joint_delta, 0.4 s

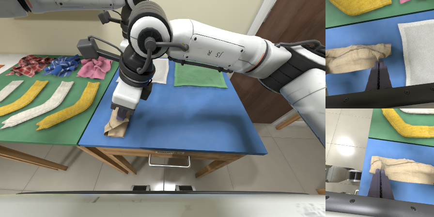R joints 90 9 -75 105 -91 79 10, 349 134 888, 2 44 -90, 100 -6 -1, 2. L joints 115 14 -112 73 111 -92 139, 528 120 889, 1 18 -98, 100 -6 -1, 2. Torso joints 219. Base. Head 0 52. Camera 145 0 1181, 62 0 -78, 0 -100 0

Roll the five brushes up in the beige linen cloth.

R479537490537488490495498 L490461482486505520517498 T499 B500500500 E501500
